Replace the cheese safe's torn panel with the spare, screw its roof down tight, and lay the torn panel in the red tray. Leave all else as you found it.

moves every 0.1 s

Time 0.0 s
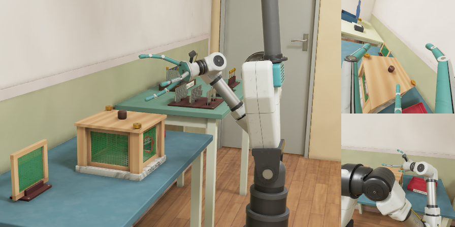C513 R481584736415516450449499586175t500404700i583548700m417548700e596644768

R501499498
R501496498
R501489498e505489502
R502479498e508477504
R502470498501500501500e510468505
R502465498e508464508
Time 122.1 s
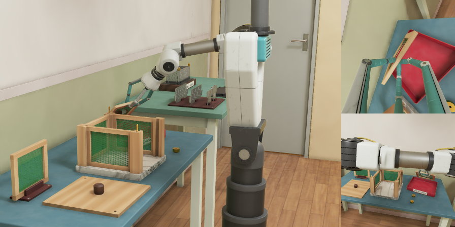C513 R454625815440571538560571463005t500487698i503506697m496506697e583547781

R500511498
R500518498t500529488i471479482
R499522498500499500500m529480483
R499524498
R500524498i471479483
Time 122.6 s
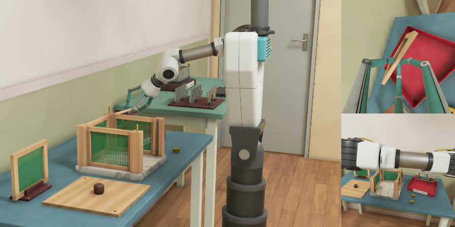C513 R453634815440571537560571463005t500487698i503506697m496506697e581549781

R503523496t500528488m528480483
R506523493i472480483
R510521492m528481484
R513520490
R514520491i471479482m529480483
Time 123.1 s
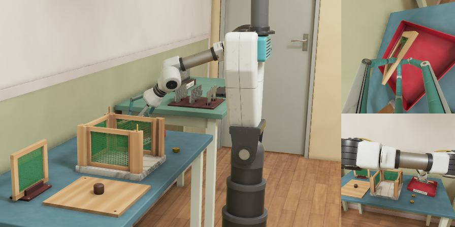C513 R456643813440570537560571463006t500488697i503507697m496507697e580550781

R514521491t500529488i470478481m530479482
R512522492i469477481m531478481
R511522492t500529488i469476480
R509521493
R507519494
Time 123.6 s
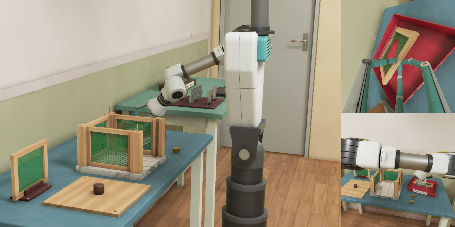C513 R461652810439570537560571464007t500490696i503509698m496509698e580551781

R506517495t500526490i469475480
R505514496t500523492i472477482m527477483
R504511497t500518495i478480486m521480487
R503508497t500512498i485483491m515484491
R502505497t500507500i492487494m508487494
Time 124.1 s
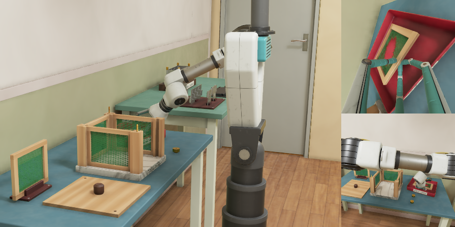C513 R462657809439570538559572464010t500489697i504510699m495510699e579553781

Rt500503501i498490497m502491497
hold
Rt500495503i506504503m495504503
R501498499i506504502
hold
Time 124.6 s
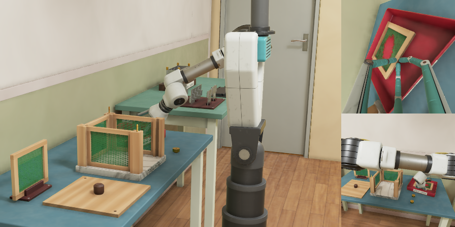C513 R462658809440571537560571463009t500488699i509505699m491506699e578553781

hold
hold
R502491497t500496500i503502500m496502500
R504483496t500491500i508505500m491505500
R507469494t500491500
R510458492500500499500
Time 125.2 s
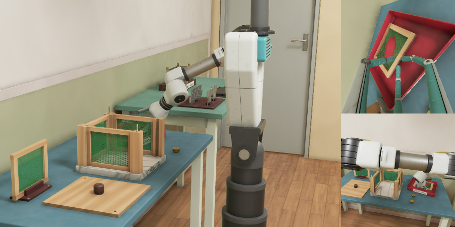C513 R463654809440571537560571463027t500480700i517510699m483510700e581551781

R511445489499499497500
R510437484498499495500
R505433477497498493500
R501434469497498492500
R494438460497498492500
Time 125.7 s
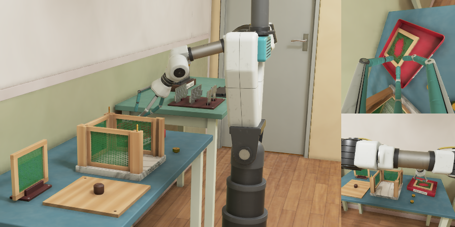C513 R466629802445576535566565462031t500478700i518511699m481511700e591544779

R489444453497498492500
R483452447497498493500
R479458444497498493500
R474465441497498492500
R471471439497498492500e443510506
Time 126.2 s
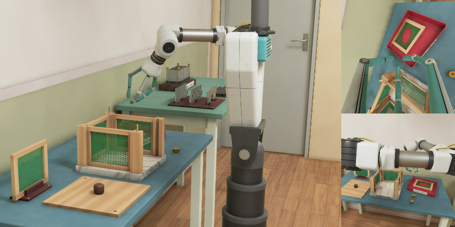C513 R459610780452583530573556461031t500478700i518511699m481511700e580546781

R469477437497498492500
R467481437497498492500
R467485437497498492500
R465487436497498493500
R465489436497498493500e429503485
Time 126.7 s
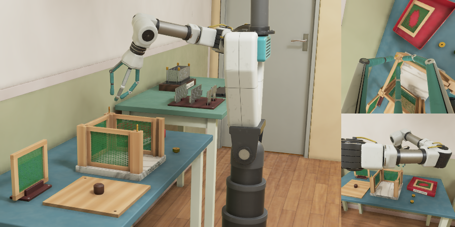C513 R446603754461589524580545461031t500478700i518511699m481511700e550550781

R464489436497498493500e429500480
R465490437497498493500
R464491437497498493500
R465491436497498493500
R465491436497497493500
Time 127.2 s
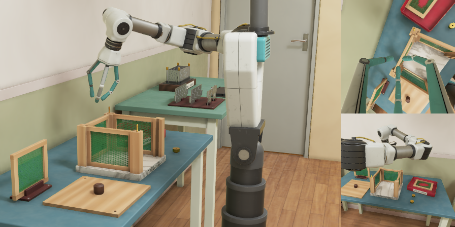C513 R431600727470594519586535462031t500478700i518511699m481511700e519550769

R465490436496497493500
R465490437496498493500
R464491437496498493500
R464491437497498493500
R464491436497498494500
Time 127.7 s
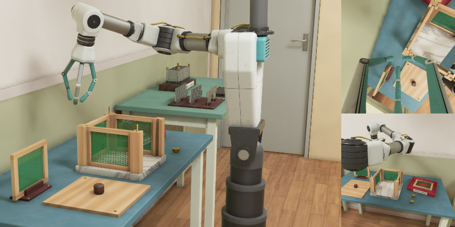C513 R415597701481597512590523463031t500478700i518511699m481511700e494547749

R465491436496497494500
R465491436496497494500
R465493437496498494500
R465498437496498494500
R466504438496498494500
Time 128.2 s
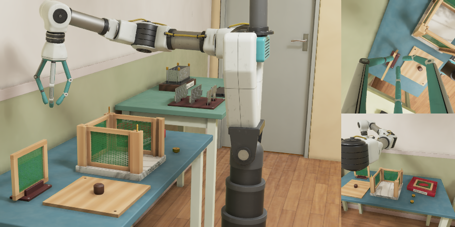C513 R401594674491599506593511465031t500478700i518511699m481511700e477543722

R469513444496498495500
R474522452497498495500
R481528466497498496500
R488531478498498497500
R494529489498499498500
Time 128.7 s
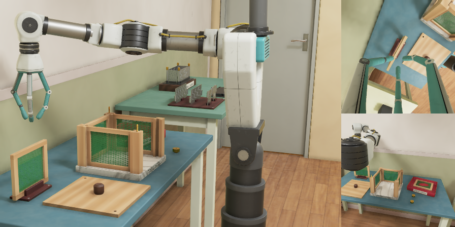C513 R390603656499600501595501468031t500478700i518511699m481511700e470543695

R498524495
R500516499
R501510499
R501506499
hold
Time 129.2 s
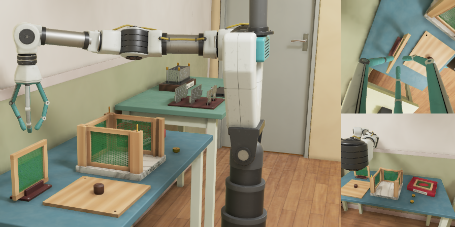C513 R389611655500600500595500468031t500478700i518511699m481511700e470546693

hold
hold
hold
R502504498
R502511498500499500500
R502521497
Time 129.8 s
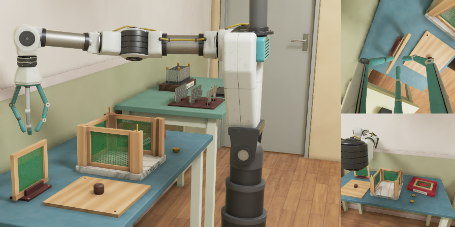C513 R389613654500600500595500468031t500478700i518511699m481511700e470547693

R502527497
R502529498
R502526498
R501520499
R501515499
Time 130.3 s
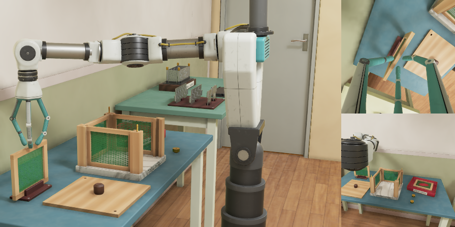C513 R390624654500600500595500469031t500478700i518511699m481511700e471553693

R501510499
R501507499
hold
hold
hold
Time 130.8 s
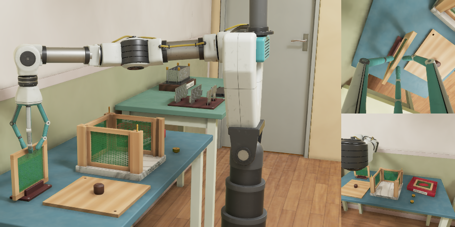C513 R389627654500600500595500469031t500478700i518511699m481511700e471554693

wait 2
Rt500503500i498499500m503498500
Rt500505500i493496500m505497500
Rt500505500i496498500
Rt500505500i496498500m505497500
Rt500501500i500499500m501499500
Rt500510496i487492495m513492495
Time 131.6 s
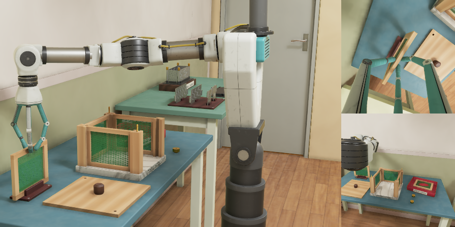C513 R389627654500600500595500469018t500484700i513508699m487508700e471555693

Rt500523490i472484487m527484486
Rt500534484i461477478m539477477
Rt500533485i471478482m530477481
R502496499t500533485i472476482
R502492499t500532486m529475482
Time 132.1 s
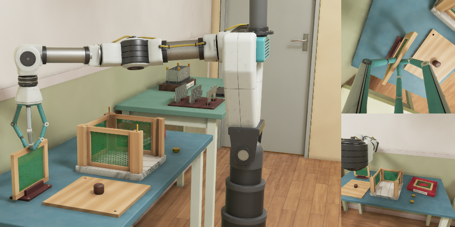C513 R389627654500600500595500469005t500488698i503506696m496506696e471554693

R502487499t500531487i473475483m528475482
R501482498
R501477498t500531486i474474482m527474482
R501474499i475475483m526475482
R502475499i476475483m525475483
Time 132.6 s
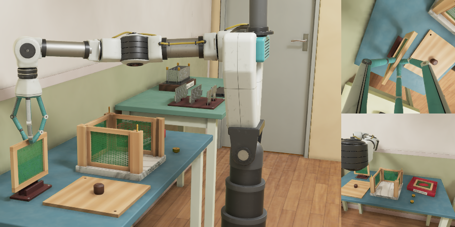C513 R389620654500600500595500469005t500487698i503505696m496505697e470551693

R502479499
R501486499t500532486i476474483m526474483
hold
hold
Ri476474483m524474483
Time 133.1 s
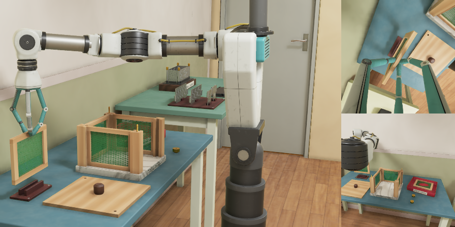C513 R389615654500600500595500469005t500487698i504505696m496505697e470548693

Ri477474484
Ri478474484m523474484
R502497499500498500500
R502494499500496499500
R502488499500493499500t500533485i479473484m522473484
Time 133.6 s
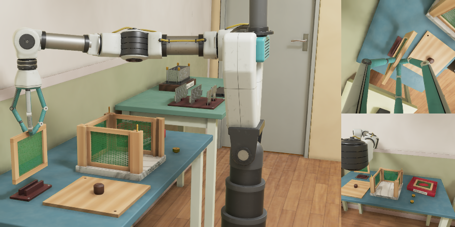C513 R390614654501600500596499472005t500486698i504505696m496505697e470548693

R502483499500489499500
R503477501500484499500
R505472503500480498500t500534485i480473485m521473485
R505475503499482498500
R504483502
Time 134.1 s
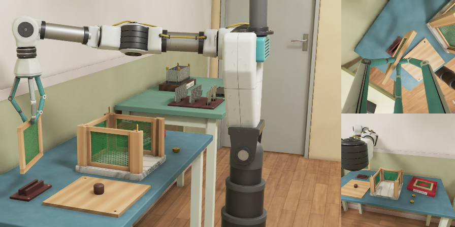C513 R391605655503600499600497494004t500485698i504504696m496504697e470543692

R503492500500495499500i481473485m519473485
hold
hold
Ri482473486m518473486
R502497500500499500500
